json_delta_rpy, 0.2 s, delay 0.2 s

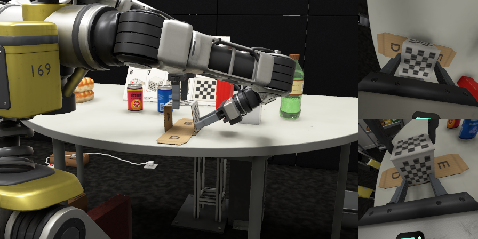R 488 -131 34, -22 84 -50, 97 25 0, 56. L 473 -62 91, 0 1 -100, 97 26 1, 82. Base. Camera -557 -648 338, 84 48 -25, 50 -87 1

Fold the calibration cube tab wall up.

{"right": {"position": {"x": 0.0, "y": 0.8, "z": 0.1}}, "left": {"grip": 0.55}}
